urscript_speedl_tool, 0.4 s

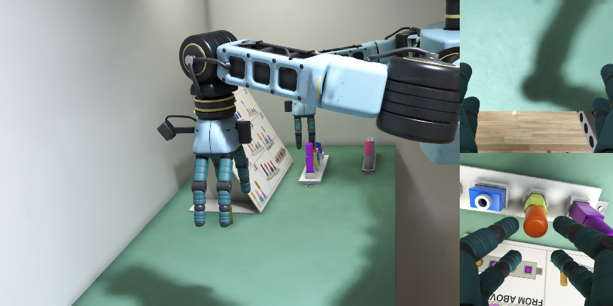R 177 484 1679, 0 100 0, -9 0 -100, 30, tips 18 -23 131, 19 23 131, -19 22 131, -19 -23 131. L -36 333 867, 0 100 0, 25 0 97, 112, tips 19 66 131, 19 -66 131, -19 -66 131, -19 66 131. Base. Camera 582, -2 29 96, 100 8 0

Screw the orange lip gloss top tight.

speedl(in_tool([0.000, 0.007, 0.000, 0.00, 0.00, -0.44]), a=5) # right
rq_move(187) # right
set_thumb([0.000, 0.000, 0.000]) # right
set_index([0.000, 0.000, 0.000]) # right
set_middle([0.000, 0.000, 0.000]) # right
set_ring([0.000, 0.000, 0.000]) # right
speedl(in_tool([0.000, 0.000, 0.000, 0.00, 0.00, 0.00]), a=5) # left
rq_move(0) # left
set_thumb([0.000, 0.000, 0.000]) # left
set_index([0.000, 0.000, 0.000]) # left
set_middle([0.000, 0.000, 0.000]) # left
set_ring([0.000, 0.000, 0.000]) # left
set_base([0.000, 0.000, 0.000])
